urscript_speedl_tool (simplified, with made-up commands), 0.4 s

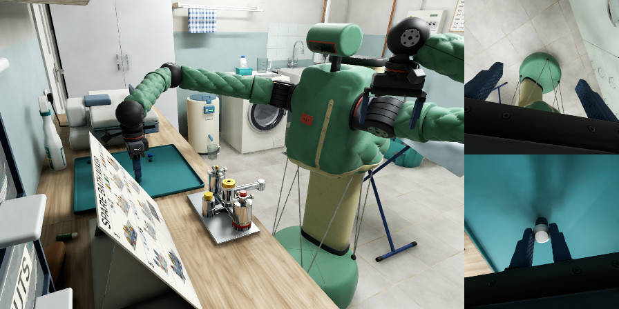R -321 478 910, 0 100 0, -43 0 90, 24. L 415 227 743, 0 100 1, -96 0 29, 110. Base. Camera 1384, 1 41 91, 100 -2 0

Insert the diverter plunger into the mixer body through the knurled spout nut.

right: speedl(in_tool([-0.001, -0.005, -0.071, 0.00, 0.00, 0.00]), a=5)
right: rq_move(255)
left: speedl(in_tool([0.000, 0.001, 0.000, 0.00, 0.00, 0.00]), a=5)
left: rq_move(0)
set_base([0.000, 0.000, 0.000])
